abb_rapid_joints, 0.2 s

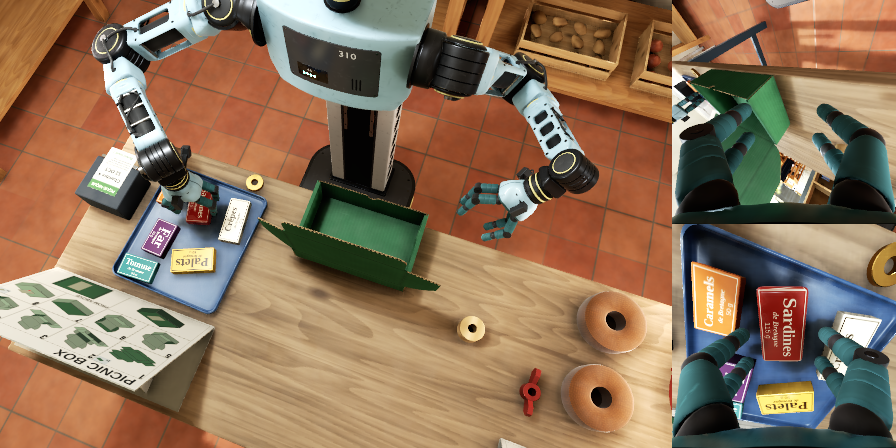R joints 47 62 -56 119 72 -95 -57, 408 -249 917, 0 0 -100, -29 96 0, 71, tips 18 -44 131, 19 44 131, -19 44 131, -19 -44 131. L joints -45 24 64 131 98 -101 -108, 247 376 970, 35 -57 -74, 25 82 -51, 67, tips 19 42 131, 19 -42 131, -19 -42 131, -19 42 131. Torso joints 721. Base. Camera 692 250 1960, -31 -15 -94, -35 94 -3
T_ROB_R: MoveAbsJ [47.4,61.7,-55.5,118.6,71.6,-95.0,-56.9], vmax, fine, tool0;
T_ROB_R: g_MoveTo 71.2;
T_ROB_R: Set_thumb [18.2,-43.6,131.1];
T_ROB_R: Set_index [18.6,43.8,131.3];
T_ROB_R: Set_middle [-18.6,44.0,131.1];
T_ROB_R: Set_ring [-18.6,-43.9,131.0];
T_ROB_L: MoveAbsJ [-44.7,24.3,63.7,131.0,97.8,-100.5,-107.6], vmax, fine, tool0;
T_ROB_L: g_MoveTo 67.3;
T_ROB_L: Set_thumb [18.6,42.0,131.3];
T_ROB_L: Set_index [18.6,-41.5,131.0];
T_ROB_L: Set_middle [-18.6,-42.1,131.2];
T_ROB_L: Set_ring [-18.6,41.6,131.2];
Set_torso [721.3];
Set_base [0.0,0.0,0.0];

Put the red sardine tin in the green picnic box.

T_ROB_R: MoveAbsJ [44.1,61.1,-57.8,116.9,67.5,-90.4,-57.6], vmax, fine, tool0;
T_ROB_R: g_MoveTo 71.3;
T_ROB_R: Set_thumb [18.2,-43.8,131.1];
T_ROB_R: Set_index [18.6,43.7,130.9];
T_ROB_R: Set_middle [-18.6,43.6,130.7];
T_ROB_R: Set_ring [-18.6,-43.8,130.6];
T_ROB_L: g_MoveTo 67.9;
T_ROB_L: Set_thumb [18.7,42.0,131.0];
T_ROB_L: Set_index [18.6,-41.6,131.1];
T_ROB_L: Set_middle [-18.6,-42.7,131.1];
T_ROB_L: Set_ring [-18.6,41.2,131.2];
Set_base [0.0,0.2,0.0];
